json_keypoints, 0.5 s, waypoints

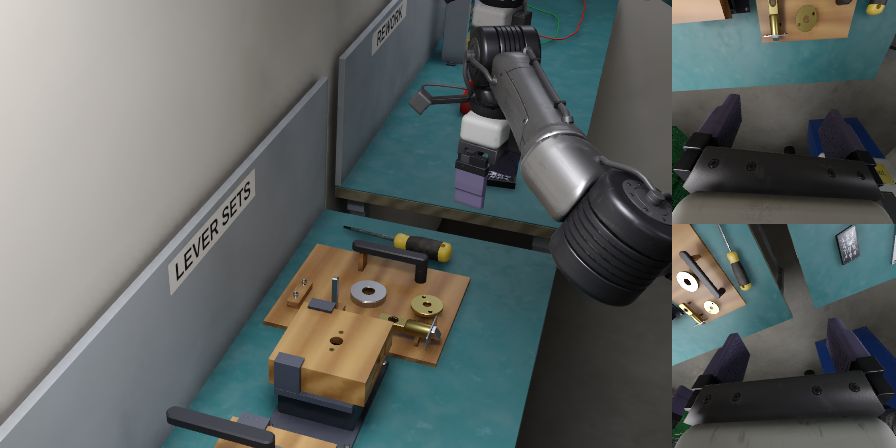R 516 37 313, 0 0 -100, 0 -100 0, 94. L 377 350 285, 0 0 -100, 0 -100 0, 94. Camera -14 1336 861, 45 -72 -53, -84 -55 3
{"right": {"points": [516.4, 37.2, 433.4, 516.4, 94.4, 313.5, 516.4, -19.6, 313.3]}, "left": {"points": [376.9, 350.0, 405.5, 376.7, 293.1, 285.5, 376.7, 407.1, 285.5]}}

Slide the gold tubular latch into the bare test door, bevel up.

{"right": {"points": [516.3, 38.5, 433.4, 516.3, 95.5, 313.4, 516.4, -18.5, 313.4]}, "left": {"points": [386.3, 465.8, 308.3, 400.4, 411.1, 188.1, 372.2, 521.5, 188.5]}}
